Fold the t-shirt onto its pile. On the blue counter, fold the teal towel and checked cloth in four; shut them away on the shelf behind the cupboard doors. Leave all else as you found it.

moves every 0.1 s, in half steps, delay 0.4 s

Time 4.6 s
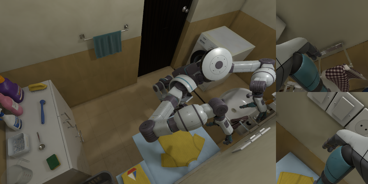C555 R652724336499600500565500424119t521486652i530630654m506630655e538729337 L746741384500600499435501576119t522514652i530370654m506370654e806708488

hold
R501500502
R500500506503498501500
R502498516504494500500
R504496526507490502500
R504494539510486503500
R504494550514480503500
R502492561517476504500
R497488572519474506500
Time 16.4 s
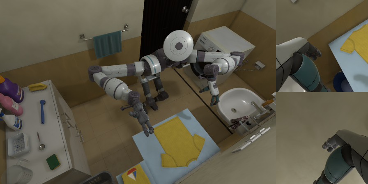C555 R518678328481429432574535443119t521486652i530630654m506630654e427726457 L666741417500600499452501588119t522514652i530370654m506370654e745708507

R473538485516502419500
R479538489514504420500
R484538491513506422500
R488536496511506427500e510514475
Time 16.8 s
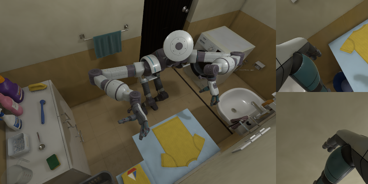C555 R507685323448464423584495446119t521486652i530630654m506630654e429731451 L666741417500600499452501588119t522514652i530370654m506370654e745708507

R492536497510508430500e510512475
R497534499508510431500e508510476
R500532500507510433500e512506474
R505528502506512438500e510506475
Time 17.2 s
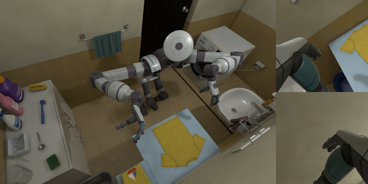C555 R502695321437507422569457441119t521486652i530630654m506630654e430734446 L666741417500600499452501588119t522514652i530370654m506370654e745708507

R506526504505512440500e510504477
R507524506504514443500e510502477
R507522506504514447500e511502479
R507518508504516449500e509498479
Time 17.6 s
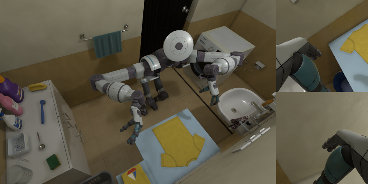C555 R502703321445541427538435434119t521486652i530630654m506630654e432736441 L666741417500600499452501588119t522514652i530370654m506370654e745708507

R507518508504516454500e509500479
R508512510503516456500
R508512510501516459500
R508510510502516461500
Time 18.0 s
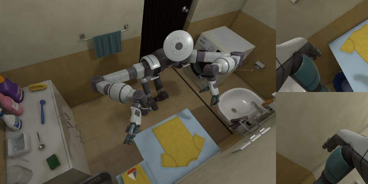C555 R504709322460563434504429430119t521486652i530630654m506630654e434737437 L666741417500600499452501588119t522514652i530370654m506370654e745708507

R508510510502516465500
R506508511501518470500
R505506509502516471500
R505504509501516474500
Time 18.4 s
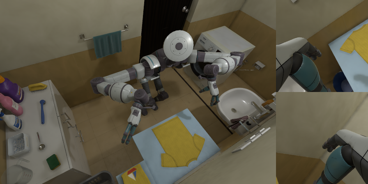C555 R506713324475575439474434429119t521486652i530630654m506630654e436736434 L666741417500600499452501588119t522514652i530370654m506370654e745708507

R505504509502514476500
R505504509500514478500
R503502507501512480500
R503502507500512483500
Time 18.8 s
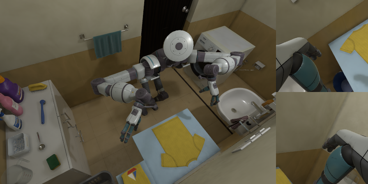C555 R508714326487581443452444432119t521486652i530630654m506630654e438736431 L666741417500600499452501588119t522514652i530370654m506370654e745708507

R503502507501512485500
R503502507499510487500
R500502506501508491500
R500500504502506493500
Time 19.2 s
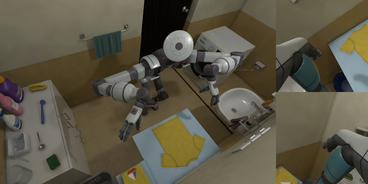C555 R509715328494583444438453437119t521486652i530630654m506630654e439735429 L666741417500600499452501588119t522514652i530370654m506370654e745708507

R501500502500504494500
R501500502500504494500
hold
hold
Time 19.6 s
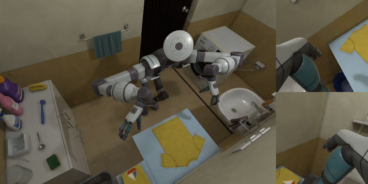C555 R510716330498583444430459442119t521486652i530630654m506630654e440734428 L666741417500600499452501588119t522514652i530370654m506370654e745708507

hold
B500498500
B500495500
B500490500
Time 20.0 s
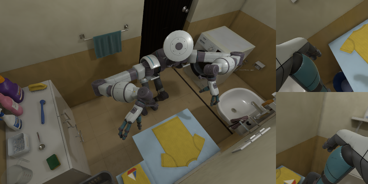C555 R510716330499583445427461443119t521486652i530630654m506630654e440734427 L666741417500600499452501588119t522514652i530370654m506370654e745708507

B499485500
B499480500
B499475500
B499471500
B499468500
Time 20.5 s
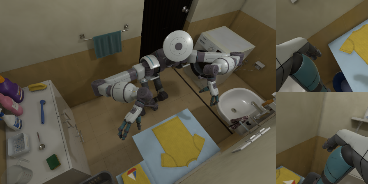C555 R509715329499583444427461443119t521486652i530630654m506630654e439734426 L664741416500600499452501588119t522514652i530370654m506370654e743708506

B499466500
B499464500
R500500500 B498462500
B498460500
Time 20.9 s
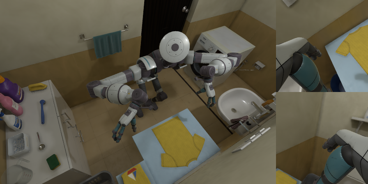C555 R500715325499583444427461443119t521486652i530630654m506630654e430734422 L656741412500600499452501588119t522514652i530370654m506370654e735708502

B498460500
B499461500
B499462500
B499464500
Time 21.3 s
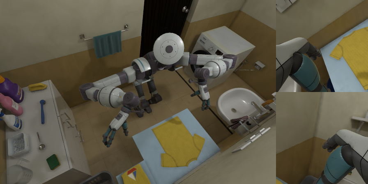C555 R486715318499583445427461443119t521486652i530630654m506630654e417734415 L642741405500600499452501588119t522514652i530370654m506370654e721708495

B498466500
B498469499
B499473499
B499477500
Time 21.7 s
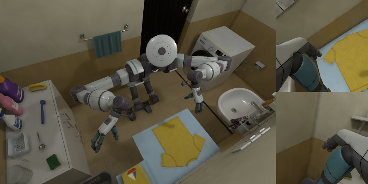C555 R472716311499583445427461443119t521486652i530630654m506630654e402734408 L627741398500600499452501588119t522514652i530370654m506370654e707708488

B499481500
B500485500
B500490500
hold
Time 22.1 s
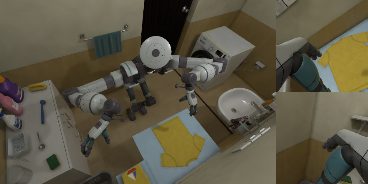C555 R459716305499583445427462443119t521486652i530630654m506630654e390734402 L615741392500600499452501588119t522514652i530370654m506370654e695708482

hold
hold
hold
hold
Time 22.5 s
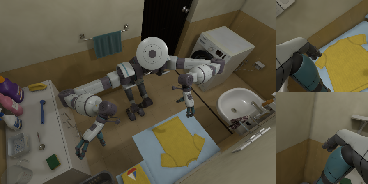C555 R454716302499583445427462443119t521486652i530630654m506630654e385734399 L610741389500600499452501588119t522514652i530370654m506370654e689708479

hold
R513506506503494501500t500502501i500498501m500497500 L505504496500498500500t500498501i500502501m500503500
R529512515505488502500t500506501i500494501m500494500 L512508493500496500500t500494501i500506501m500506500
R547518523508482505500t500509501i500491501m500491500 L519514488500494500500t500491501i500509501m500509500
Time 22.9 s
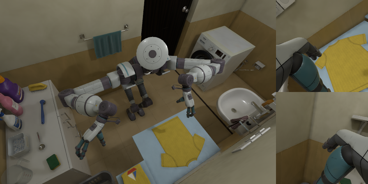C555 R454715302499583444427461443119t521486652i530630654m506630654e385734399 L610741389500600499452501588119t522514652i530370654m506370654e689708479

R557522527511478507500t500510501i500490500m500489500 L521518483500494500500t500490501i500510500m500511500
R567528530514474508500t500511500i500490500m500489500 L525522480500492500500t500489500i500510500m500511500
R570530533515472507500t500511500i500490500m500489500 L526522479500492500500t500489500i500510500m500511500
R573530534515470507500t500511500i500489500m500489500 L529520480500492500500t500489500i500510500m500511500
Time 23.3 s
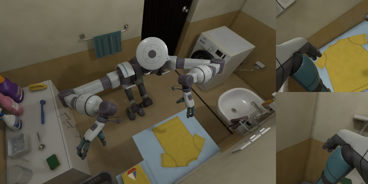C555 R456717303501584446430462440118t522489653i530627654m506628654e384734399 L611742388500600499451501587118t522511653i530373654m506372654e689709479

R574530536515470507500t500511500i500489500m500489500 L529522480500492500500t499489500i500511500m500511500
R575530536515470507500t500511500i500489500m500488500 L529522480499490498500t500489500i500511500m500512500
R575530536515470507500t500510500i500489500m500488500 L528522479499490498500t500490500i500511500m500512500e502506499
R573532534515470507500t500510500i500489500m500488500 L528522479500490500500t500490500i500511500m500512500e503506501
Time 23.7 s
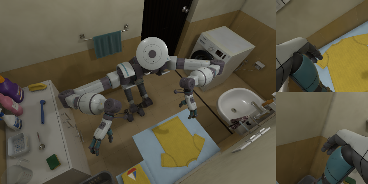C555 R470722310504589454444464426091t522502653i530614655m506614654e386734397 L616746385500600500446500584091t522498653i530386655m506386654e690712479

R573532534515470507500t500509500i500489500m500489500 L526522479500492500500t500491500i500511500m500511500e502510499
R575532534515470507500t500509500i500495500m500495500e523492470 L526522479500492500500t500491500i500505500m500505500e502514499
R577530533514470508500t500498500i500499500m500499500 L528522479499492498500t500502500i500501500m499500500e500512496
R575528536514470508500t500505499i500495499m500497499 L528522479497490499500t500495499i500505499m500503499e500512496
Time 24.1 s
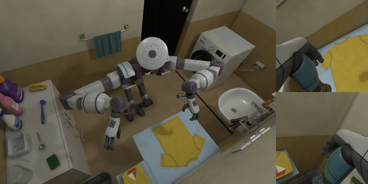C555 R485729318507593464463469412065t522515653i530600655m506600655e389733393 L622750380500600500441500580065t522485653i530400655m506400654e691714479

R575534536515470507500t499500500i500498500m500498500 L529524480500490500500t500501500i500502500m500502500e500512496
R575530534515470507500t500501500i500499500m499500500 L528518479500490500500i500501500m501500500e500508496
R575532534515470507500t500509499i500494499m500497500 L526522479500492500500t501490499i500506499m500503500e501508497
R577530533515470507500t500501500i500501500m500500501 L528522479497492499500t500499500i501500500m500500501
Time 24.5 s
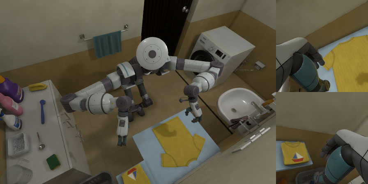C555 R501735326508597475485477404047t522524653i530591655m506591655e394732386 L628755376500600500436500577047t522476653i530408655m506409655e691716478

R577532535515470507500t500504500i500498500m500498500 L529524480499492498500t500496500i500502500m500501500
R578532537514472508500t500498501i500504501m500501500 L529524480500490500500t499503500i500497500m500499500
R578534537513474506500t500499500e556494455 L528522479500490500500i500498500
R579534539510478505500e560492456 L528522479500492500500t500501500
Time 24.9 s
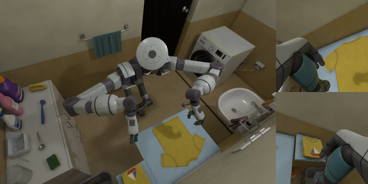C555 R516742334506599487507486401043t521525653i530588654m505590654e401730378 L633759372500600500431500572044t522475653i530411654m506410654e691719477

R580534542507482502500e558498456 L529522480500492500500
R581536544503486501500e564504454 L529522480497490499500
R579536545500488500500e567500457 L529520480497490499500
R578536543500490500500 L526520479500492500500
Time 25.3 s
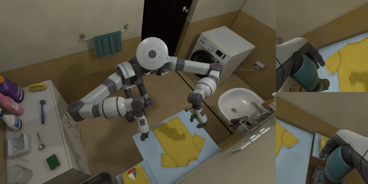C555 R532749343501600497527497404041t521528653i530589655m506589654e412730369 L639764368500600500426500567041t521473653i530412654m506411654e691721476

R578536543500490500500 L527524481500492500500
R579536545502490499500 L528522479499492498500
R579536545499490498500e583508464 L528524479499490498500
R579536545499492498500e583506466 L526524479500492500500
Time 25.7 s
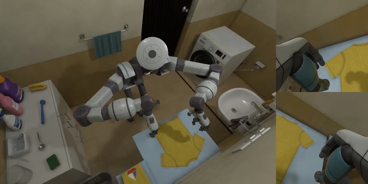C555 R548757352500600500537500407042t521527653i530589655m506589654e426729360 L645768363500600500422500562042t521473653i530411654m506411654e691723475

R579536545499492498500e587506469 L525526482500492500500
R579536545500490500500 L524528484500494500500
R579536545500490500500 L522530485498494501500
R579536545500490500500 L518534487
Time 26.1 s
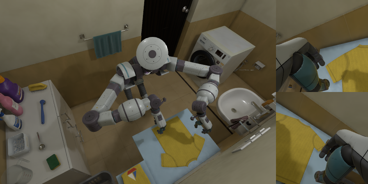C555 R564764361500600500544500410042t521527653i530589655m506589654e443731351 L651773359500600500418500558042t521473653i530411654m506411654e690726472

R579536545499490498500e592514484 L517534487499496498500e499512496
R578536543499490498500e590512489 L515536488e498510494
R578536543501490497500e592514493 L511538489e497512497
R579538545502492499500e593518497 L510540492e502516499
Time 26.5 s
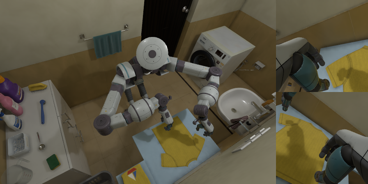C555 R580772371499600500550500413042t521527653i530589655m506589654e462733346 L656779356500600501415499553042t521473653i530411654m506411654e690729471

R576540544500492500500e592524499 L508540493
R573548541499492498500e586526506 L508540493
R567558537499494498500e575532506 L506540493
R557562527e562534506 L506536493
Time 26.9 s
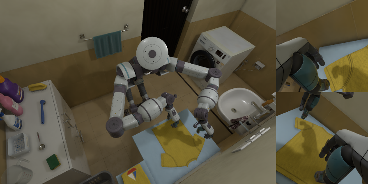C555 R596779380500600500555500417042t521527653i530589655m506589654e482736343 L659786353500600501415500552042t521473653i530411654m506411654e690731470

R547564523e552540508 L505536496
R536554516e540532509 L505526496
R526540513 L505518496
R514522508 L502510499
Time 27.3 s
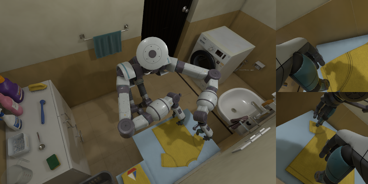C555 R612789389500600500559500420042t521527653i530589655m506589654e500741344 L661794352500600501414500552042t521473653i530411654m506411654e690735469

hold
hold
L500500500
R499502498
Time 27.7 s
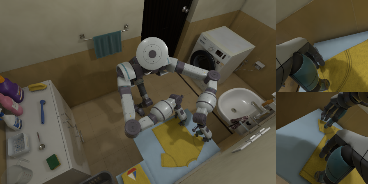C555 R620800393499600500560501420042t521527653i530589655m506589654e509747346 L662800351500600501415500552042t521473653i530411654m506411654e689738468

R500510500 L502510499
R500516500 L500516500
R500518500 L500520500
R500516500 L500518500
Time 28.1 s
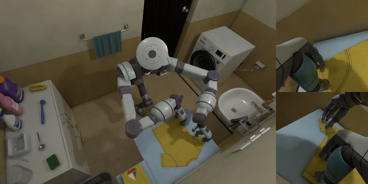C555 R620801393500600500560500420042t521527653i530589655m506589654e510748346 L662801351500600500415500552042t521473653i530411654m506411654e690738468

R498514501 L500514500
R500510500 L500508500
R500508500 L498508501
hold
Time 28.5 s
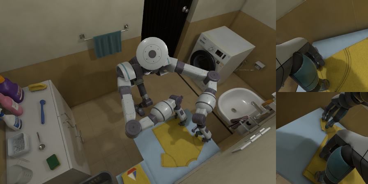C555 R621803393500600500560500420042t521527653i530589655m506589654e510750346 L662803351500600500415500552042t521473653i530411654m506411654e689739468

hold
R500506500
Ri501499499
Li499500501
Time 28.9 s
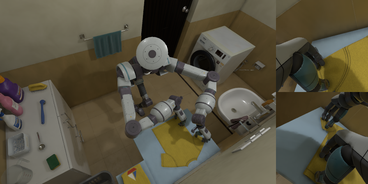C555 R620805393501600500560500420042t521527653i530589655m506589654e510751346 L662805351501600500415501552042t521473653i530411654m506411654e689740468

Rt500499501 Lt500501501
hold
Ri500500501
Lt500501500
Ri499500501 Li501500500
Rt501498500
Rt500502500i500498500m500499500 Lt500498500i501504500m500501500
Rt500506500i500495500m500495500 Lt500495500i500506500m500505500
R499508498i500494500 Lt500494500i500506500
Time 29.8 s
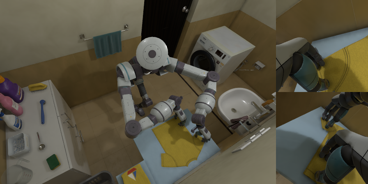C555 R620805393500600500560500420041t521528654i530589655m506589654e510751346 L662805351501600500415501552042t521473654i529411655m506411654e689740468

Rt500506500i500494500m500495500 Li500507499m500505500
R499506498t500506500i500494500m500495500 L502508499t500495500i500507500m500505500
Ri500494500m500495500 Lt500495500i500506500m500505500
Rt500505500i500494500m500495500 Lt500495500i500505500m500505500
Rt500506499i500493499m500495500 Lt500494499i500506499m500505500
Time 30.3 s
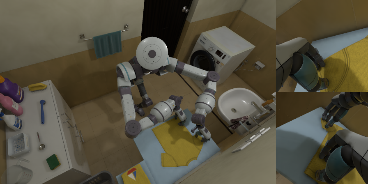C555 R620805394500600500560500420033t521531654i530584655m506585654e510751346 L662805351501600500415501552033t521469654i530416655m506415654e689740468

Rt501506499i500493499m500495500 Lt500494499i500506499m500505500
Rt501506500i500493500m500495500 Lt500494499i500505500m500505500
Rm500495500 L502506499t500495500m500505500
R500508500t500503500i500494500m500495500 Lt500495500i500503500m500505500
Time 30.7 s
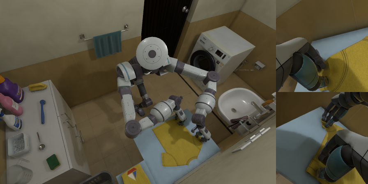C555 R620805393500600500560500420022t521537654i530579655m506579654e510751346 L662805351500600500415500552023t521466654i530423655m506421654e689740468

R500508500t500505500i500492499m500495500 Lt500495500i500504500m500505500
Rt500505500i500497499m500495500 L500508500t500494500i500504500m500505500
R500506500t500505500m500495500 Lt500493499i500504500m500505500
Rt500506500m500495500 L502508499t501493499i500505500m500505500
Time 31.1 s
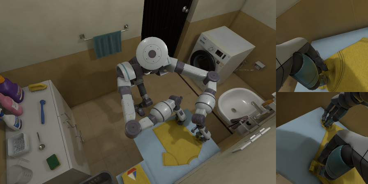C555 R620805393501600500560500420010t521542654i530573655m506573655e510751346 L662805351500600500415500552013t521461653i530429654m506427654e689740468

Rt500506500m500494500 Lt501498499m500505500
R500508500t500506500m500494500 Li500505500m500505500
Rt500506499m500497499 Lt501497500i500503500m499500500
R500508500t501513495i500491497m500496497 Lt501487496i500506497m500502498
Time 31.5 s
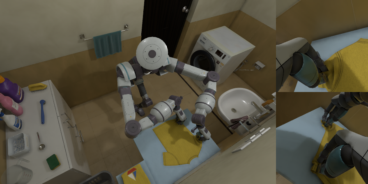C555 R620805393501600500560500420002t521547654i530570655m506568655e510751346 L662805351500600500415500552004t520458654i530433654m506433654e689740468

Rt503523491i499485495m501492496 Lt503476493i499512495m500505497
R500506500t504530487i499480492m501489494 Lt504469489i499517492m501509496
L502506499t504471489
R500506500m501490495
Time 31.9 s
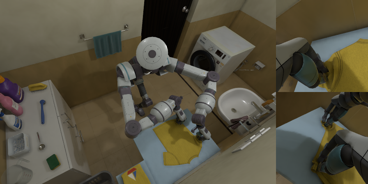C555 R620805393500600500560500420000t521549654i530571655m505565656e510751346 L662805351500600500415500552000t521458654i530438655m506437654e689740468

Lt503472489i494515493
R500508500 L502508499
Lt504472489
R500506500 Li496516493
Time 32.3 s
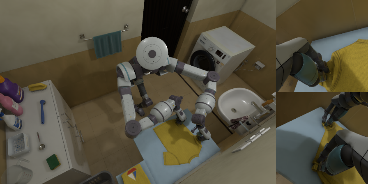C555 R620805393500600500560500420000t521552653i529569655m505564655e510751346 L662805351500600500415500552000t521454653i536440654m506438654e689740468

hold
Li499517492
R500508500
hold
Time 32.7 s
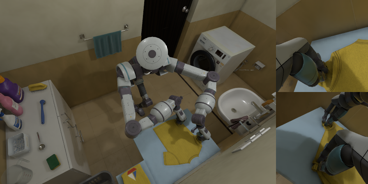C555 R620805393501600500560500420000t521552653i529569655m506564655e510751346 L662805351500600500415500552000t519453653i531439654m506438654e689740468

hold
hold
R500506500
hold
hold
R500508500
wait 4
R499504498 L499500498500502500500
R499500498 L497490497500506500500
R497496499 L493476494499510503500
R496492500 L492464495499512503500
R496486500 L489460493500514500500
R496484500 L485462493500516500500
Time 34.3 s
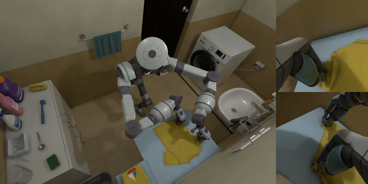C555 R620805393500600500560500420000t521552653i529569655m506564655e510751346 L662805351500600500415500552000t516454653i526438654m506437654e689740468

R495486498501502502500 L481468490500518500500e501480502
R494488496 L481472490500518500500
R492486497500502500500 L479474489500518500500
R490486497500504500500 L477478490499516503500
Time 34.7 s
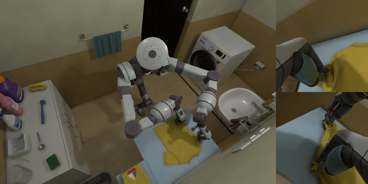C555 R620803393500600500560500420000t521552653i529569655m506564655e509751346 L660799350500600500419500559000t516454653i526438654m506437654e690738469

R490488495 L476480488498516501500
R492490495 L476482488500518500500
R489490493500502500500e491488499 L476486488500518500500
R489490493500504500500 L476488488500516500500
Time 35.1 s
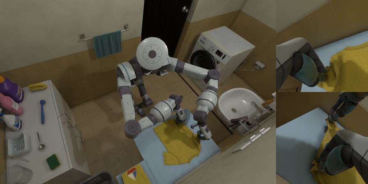C555 R619800392500600500559500419000t521552653i529569655m506564655e508749346 L656793348500600500427500569000t517454653i526438654m506437654e690735469

R489492493500504500500 L474494488500516500500
R488494496500504500500 L474496488500516500500
R487494494500504500500 L476500488501516502500e499496496
R489496493 L478498487499516503500
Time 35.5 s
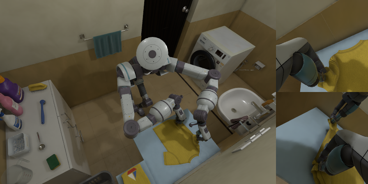C555 R617798391500600500557500418000t521552653i529569655m506564655e507748345 L651789345500600500436500577000t517454653i526438654m506437654e689734468

R490498495500502500500 L482498492498512501500
R492500497500502500500 L487500494500508500500
L492500497
L497500497500502500500
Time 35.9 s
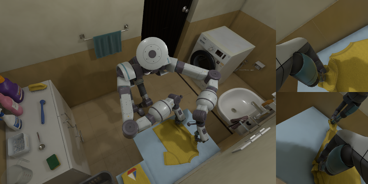C555 R614796390500600500555500416000t521552653i529569655m506564655e504747345 L646788343500600500446500584000t517454653i526438654m506437654e688734466

hold
hold
hold
hold
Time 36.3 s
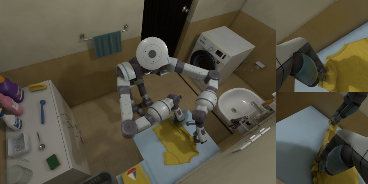C555 R613796389500600500553500416000t521552653i529569655m506564655e503747345 L643787341500600500451500587000t517454653i526438654m506437654e688733465

R498498501501502497500 L497500499501500497500
R497496499503502492500 L495498498503500492500
R495494498508500486500 L492498495506498487500
R492494497511500483500 L489498493509496484500
R490496497512500481500 L485498493510496481500
R493494498511500479500e444520498 L484496491509496479500e472472453
